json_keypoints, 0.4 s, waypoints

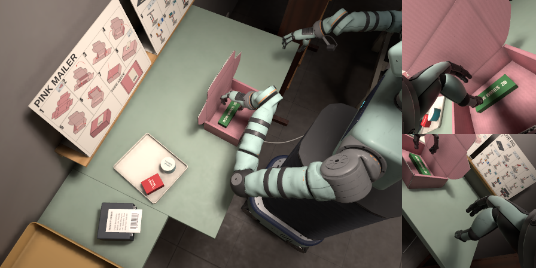R 399 -257 149, 16 8 -98, 89 41 18, 49, tips 13 8 104, 18 70 106, 3 70 105. L 458 74 99, 14 2 -99, -98 -15 -14, 48, tips 13 -9 104, 18 -70 105, 3 -69 105. Base. Camera 215 633 1178, 23 -33 -92, -81 -59 1
{"right": {"points": [379.5, -266.5, 267.0, 367.5, -271.7, 142.8, 429.5, -242.9, 155.0], "thumb": [13.0, 8.3, 104.3], "index": [18.0, 70.5, 105.7], "middle": [3.3, 70.3, 105.5]}, "left": {"points": [442.1, 71.8, 217.7, 425.1, 69.0, 94.2, 491.8, 78.9, 103.5], "thumb": [12.5, -8.8, 104.5], "index": [18.0, -69.6, 105.2], "middle": [3.0, -69.2, 105.1]}, "base": [0.0, 0.0, 0.000]}

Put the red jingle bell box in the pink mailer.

{"right": {"points": [379.4, -265.2, 267.2, 367.2, -270.8, 142.9, 429.5, -241.8, 155.1], "thumb": [13.2, 8.0, 104.3], "index": [18.0, 70.7, 105.7], "middle": [4.1, 70.2, 106.2]}, "left": {"points": [428.5, 182.3, 225.7, 406.2, 171.4, 102.5, 474.9, 200.5, 110.3], "thumb": [12.5, -4.9, 104.5], "index": [18.0, -73.6, 105.2], "middle": [3.0, -73.8, 105.0]}, "base": [0.2, 0.2, 0.000]}
